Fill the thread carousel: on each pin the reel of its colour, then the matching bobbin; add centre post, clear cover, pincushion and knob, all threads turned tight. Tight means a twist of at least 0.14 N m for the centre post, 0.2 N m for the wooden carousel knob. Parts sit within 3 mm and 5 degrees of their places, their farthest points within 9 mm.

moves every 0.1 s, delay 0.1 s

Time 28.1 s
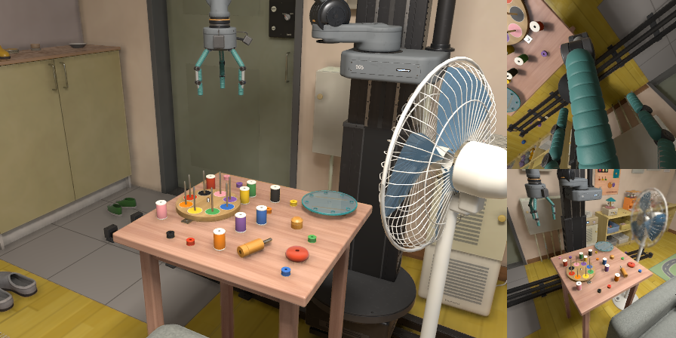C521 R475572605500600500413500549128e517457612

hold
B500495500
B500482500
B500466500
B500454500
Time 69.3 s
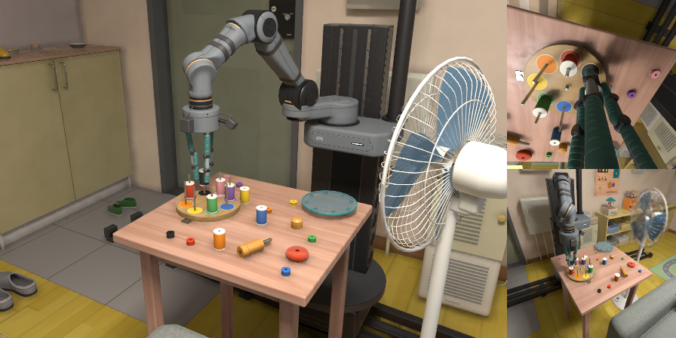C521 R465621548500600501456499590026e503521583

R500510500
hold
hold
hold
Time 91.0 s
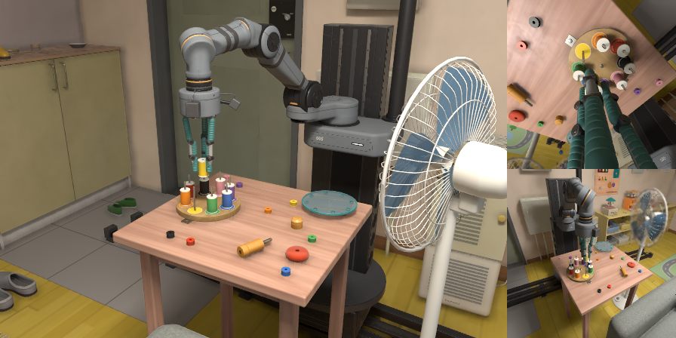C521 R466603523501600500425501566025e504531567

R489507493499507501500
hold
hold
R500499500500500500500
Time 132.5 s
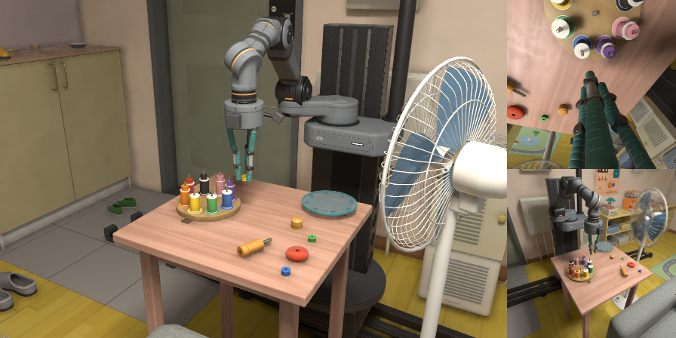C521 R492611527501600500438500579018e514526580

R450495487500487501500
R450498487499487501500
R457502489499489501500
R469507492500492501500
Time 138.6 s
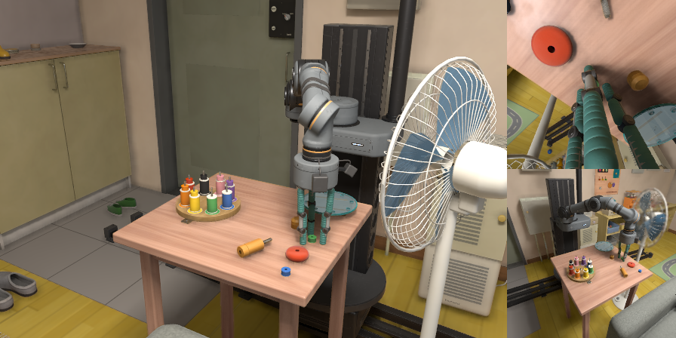C521 R535634486500600500413500549037e538550544

hold
hold
hold
hold
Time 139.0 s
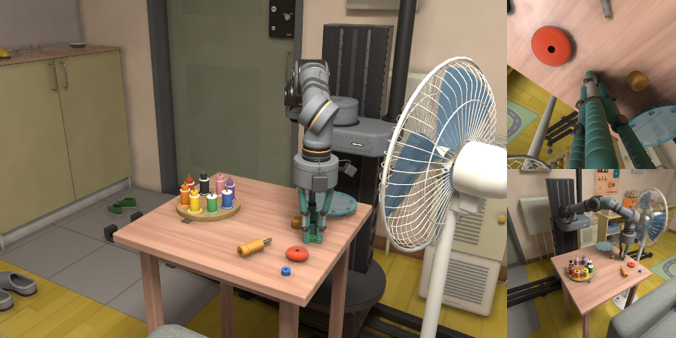C521 R535634486500600500413500549019e538550544

R500500500500500500496
R500498501
R497491502
R492483504
R480478510
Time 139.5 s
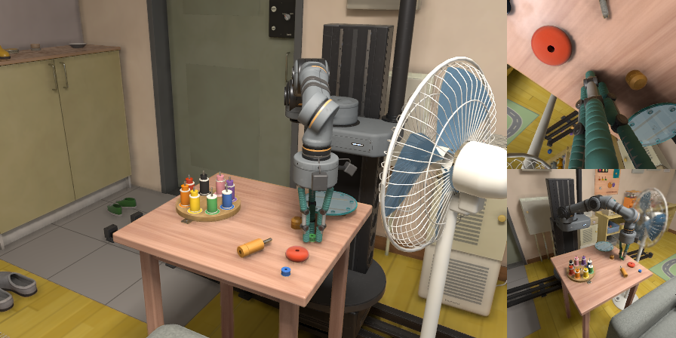C521 R535632487500600500413500549018e538549545

R469476516
R461478520
R458481522
R456484522
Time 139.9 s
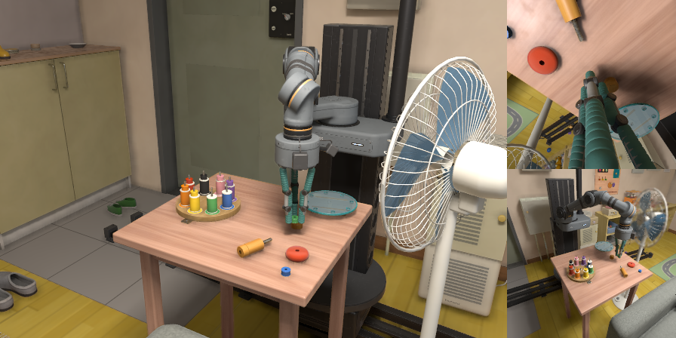C521 R522622493500600499413500549018e531541551

R456485522
R456487522e477494517
R456488523e477496517
R455489523e477497515
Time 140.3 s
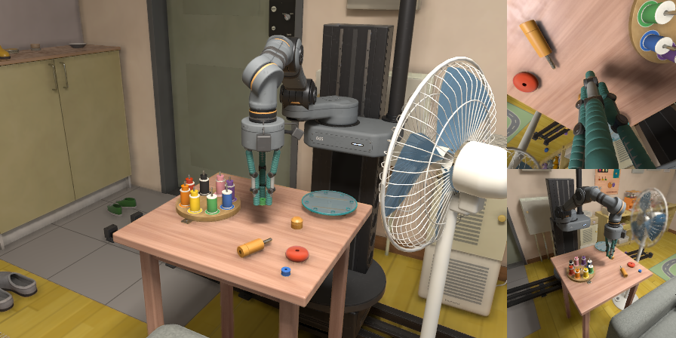C521 R503616503500600500413500549018e520537559

R456490522
R456492522
R458493521
R467496517
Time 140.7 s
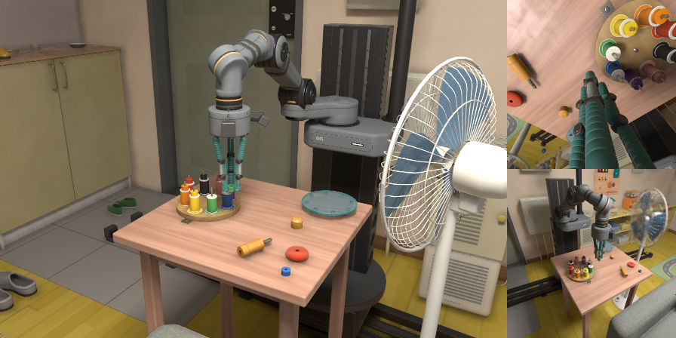C521 R484611513501600500413501549018e510535565

R478499511
R489501505
hold
hold
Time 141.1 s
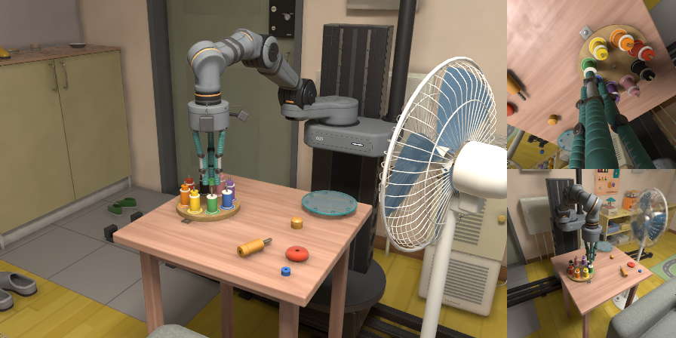C521 R473610518501600500413501549018e504536568

hold
hold
R500503500
R500507499
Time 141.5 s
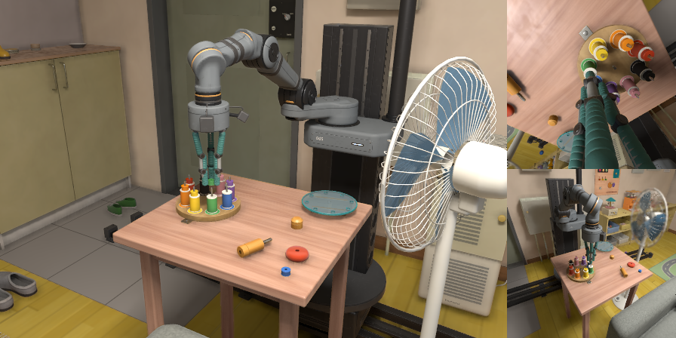C521 R473610518500600500413500549018e505536568

R500512499
R500514500
R500514500
R500513500
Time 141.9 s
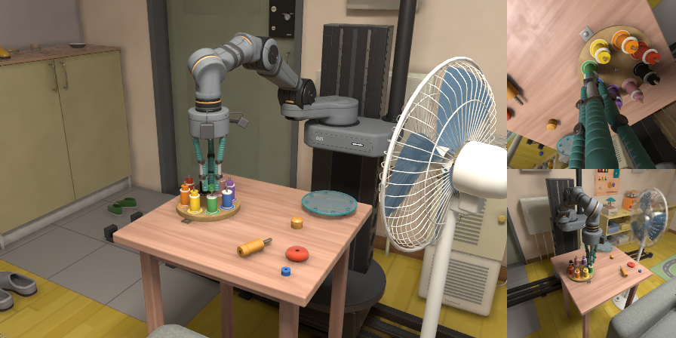C521 R473615518500600500413500549018e504538567

R500509500
hold
hold
hold
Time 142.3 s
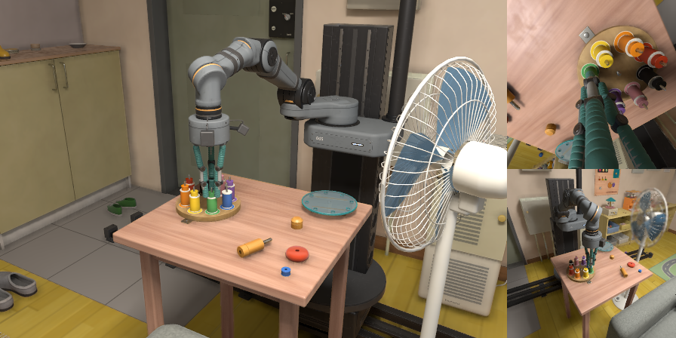C521 R473619518500600500413500549018e504539568

R500500500500500500521
hold
hold
hold
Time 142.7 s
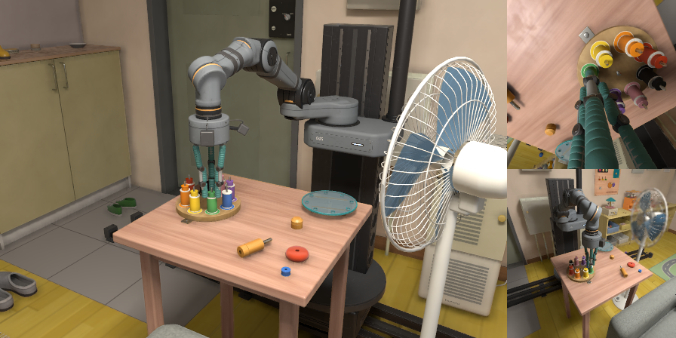C521 R473619518500600500413500549026e504539568

hold
hold
R500498500
R500489500
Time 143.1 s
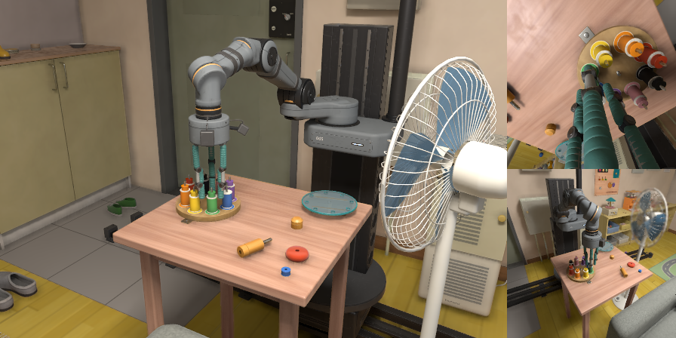C521 R473619518500600500413500549040e504539568

R501480498
R505478493500500501500
R510482485499498502500
R518490472497496504500e514502488
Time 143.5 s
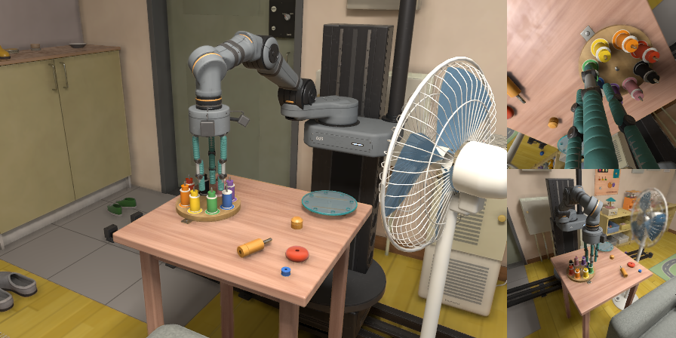C521 R474612517500600500413500549040e505536567

R524498461496496506500
R529504456495495506500
R530508453494494506500
R529510454494494507500
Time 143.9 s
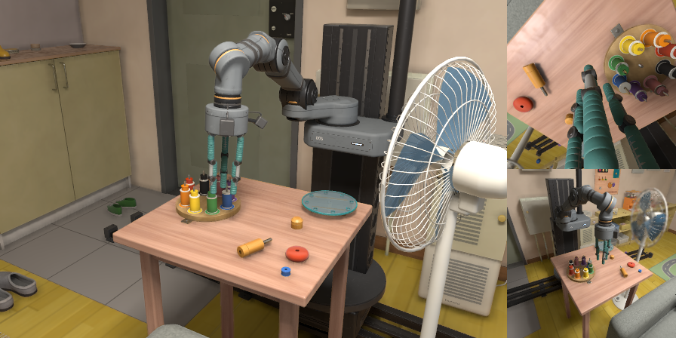C521 R483610501493600494410496543040e513538560

R529511454494495507500
R530512453494495507500
R529513454494494507500
R528514455494494506500e523522475
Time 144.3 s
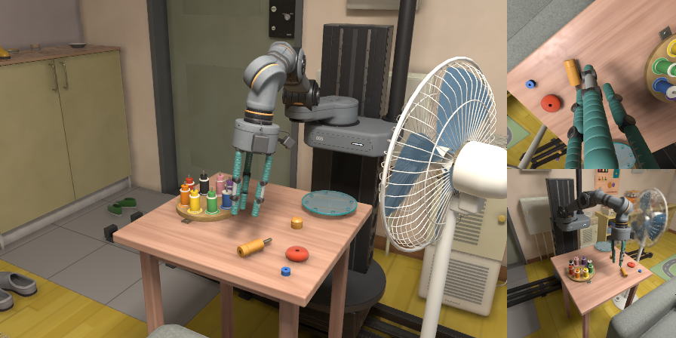C521 R496615481484598485407490536040e524543549

R528515455494494506500e524524475
R528516455494495506500e526523475
R527516457494495506500e526523474
R520514466496496505500e521522482
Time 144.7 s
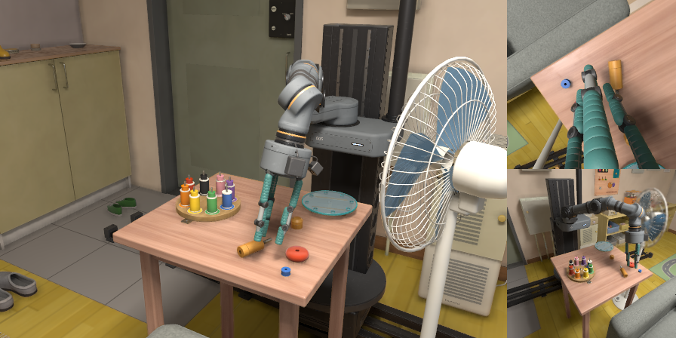C521 R509621462477594476406484529040e535553538

R513511477497497504500
R505506489
R501502497
R499499499499500500500
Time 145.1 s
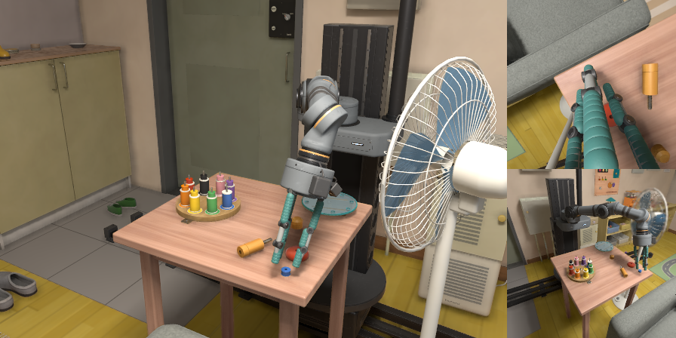C521 R516626451473592471405480526040e543560531

hold
hold
hold
R501507501
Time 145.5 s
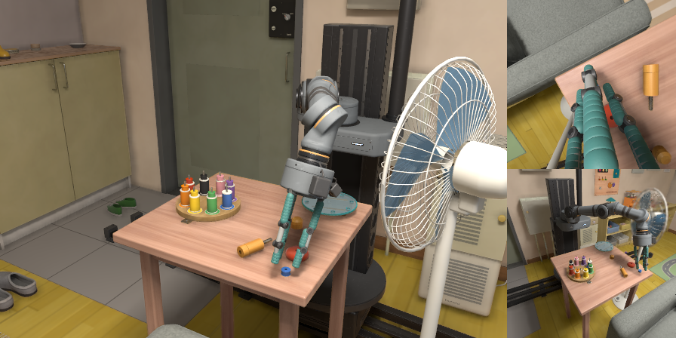C521 R516626451473592471405480526040e542560531

R501514501
R501515501
R500512501
R500507500
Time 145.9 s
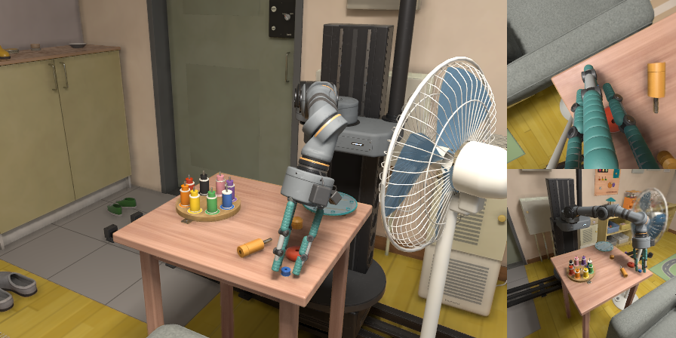C521 R516631451472592471406480526040e542562532

hold
hold
R500500500500500500480
hold
hold
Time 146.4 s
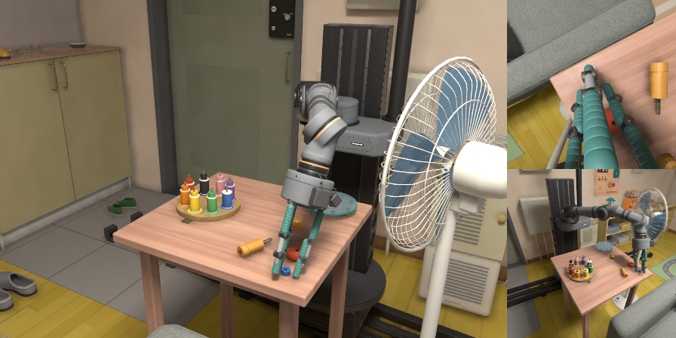C521 R516632451472592471406480526039e542563532

hold
hold
hold
R500500500500500500495
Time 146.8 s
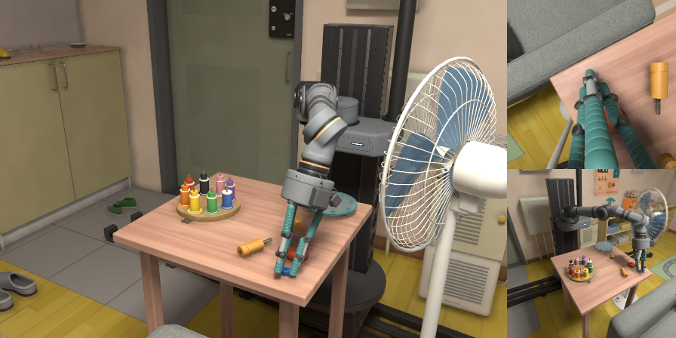C521 R516632451472592471406480526024e542563532

hold
R499499500
R498492503
R496484508
R491479520500499500500
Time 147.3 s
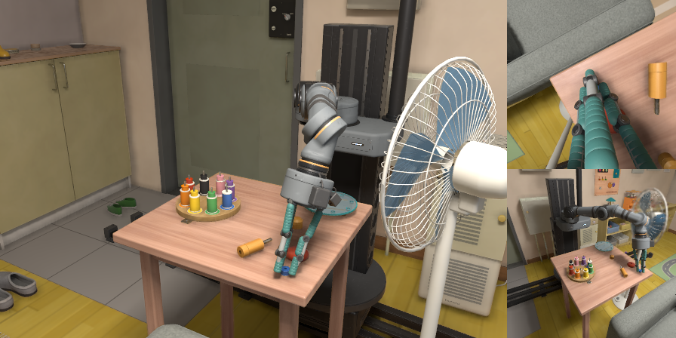C521 R516631452472591471406480526024e542562532

R485477532500498500500
R481479541500497499500
R480482544501497499500
R480485545501497499500e481479544
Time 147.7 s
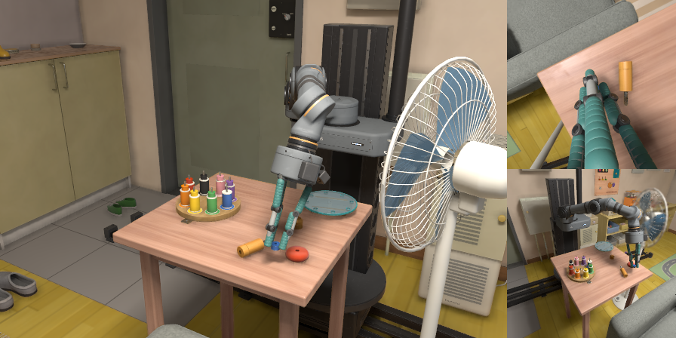C521 R510622464473591469405479523024e535552546

R480487545501498499500e483482543
R479488546501498499500
R479489546501497499500
R478490546501497500500
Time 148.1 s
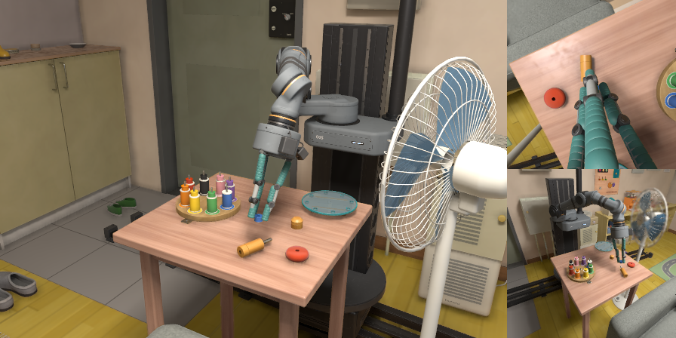C521 R501615484474591468404480520024e527543565

R479490545501498500500
R479491546501498500500
R479492545501497499500
R479493545501497499500
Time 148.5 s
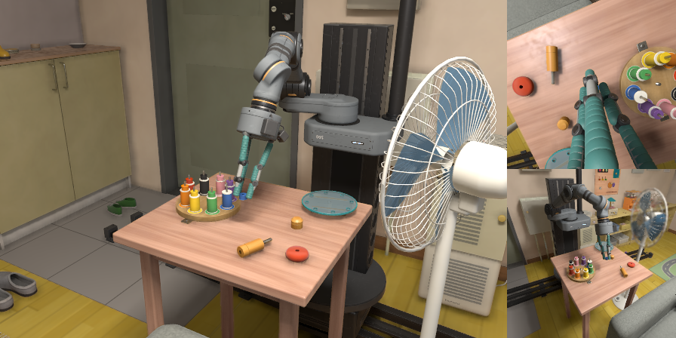C521 R492611504475591467403479516024e523534585

R480494543501498500500
R485497534501499500500
R490500523501499499500
R494501511e498501509
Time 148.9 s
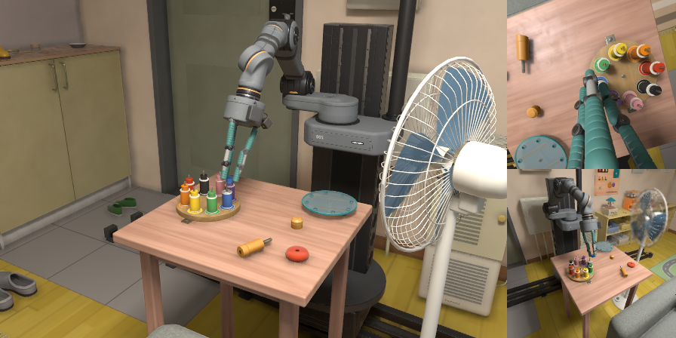C521 R483608522476591466403479512024e521527600

hold
hold
hold
R498503499
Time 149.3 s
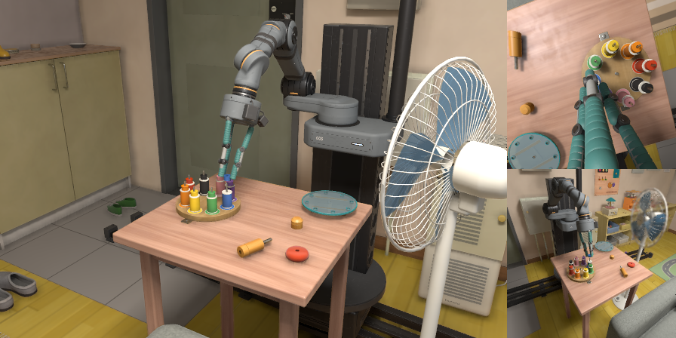C521 R482608525477592467403480511024e520528602

R498506499
R498509499
R499511500
R500515501
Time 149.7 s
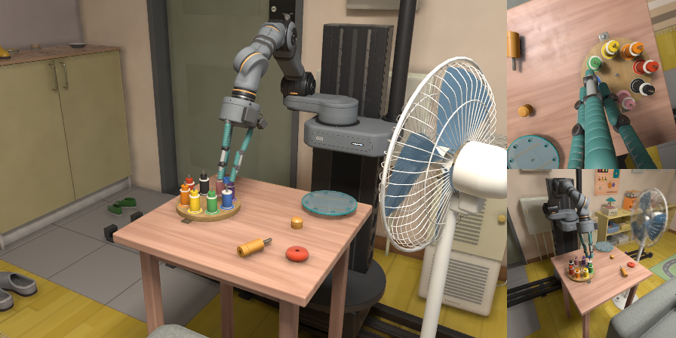C521 R481611524477592467403480512024e520529601

R500517500
R500511500
R500504500
hold
